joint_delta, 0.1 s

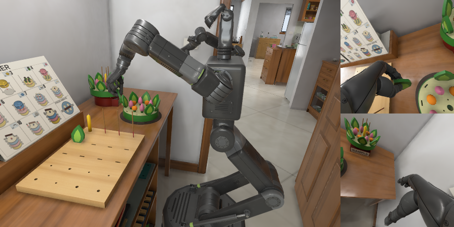R joints 79 109 -37 136 92 -89 52, 283 -414 273, 0 0 -100, 93 -37 0, 96, tips 15 -12 123, 21 106 124, 4 106 125, -13 107 122, -28 104 102. L joints 128 15 -122 89 101 -74 99, 524 65 176, -21 -15 -97, -81 -52 25, 4, tips 15 -37 124, 25 -55 126, 6 -57 125, -10 -43 56, -22 -42 51. Torso joints 249. Base. Camera 25 1026 536, 20 -89 -40, -97 -24 5

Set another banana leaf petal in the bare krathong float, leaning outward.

R500499502501501498501500 L426414541429478434673496t502485495i498508497m499507497r500501501l501501501 B500500500
